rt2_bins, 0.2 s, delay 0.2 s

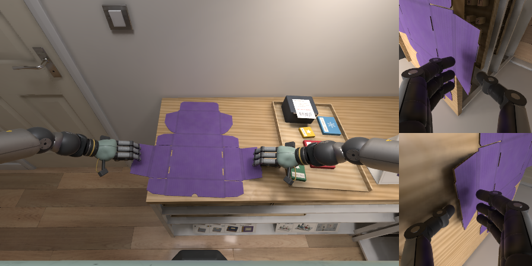R 497 -238 836, 28 64 -72, 3 74 67, 34, tips 0 -27 145, 23 25 147, 0 25 147, -23 25 147. L 523 262 836, 23 -67 -71, 3 73 -68, 34, tips 0 27 145, 23 -25 146, 0 -25 146, -23 -25 146. Base. Head 0 53. Camera 129 0 1505, 60 0 -80, 0 -100 0

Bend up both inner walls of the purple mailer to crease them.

0 130 130 127 128 128 128 191 128 129 128 128 126 128 128 126 128 128 126 128 130 126 127 128 128 128 190 128 126 128 128 128 128 128 128 128 128 128 128 128 128 128 128 128
